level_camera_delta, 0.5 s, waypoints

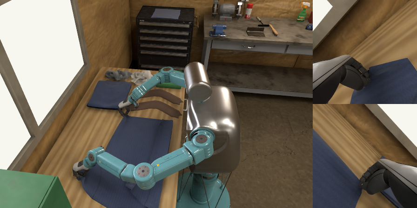R -214 1125 1234, 0 100 0, -99 0 14, 0, tips 16 42 123, 21 56 125, 4 53 124. L -395 1143 758, 0 100 0, 100 0 0, 0, tips 16 -43 122, 21 -57 124, 3 -52 123. Base. Camera 1979, 0 64 77, 100 -1 0

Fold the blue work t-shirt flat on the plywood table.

R503493499t504532481i498475487m501490495 L511470499500500500500t504467481i499524489m501508496 B500500500
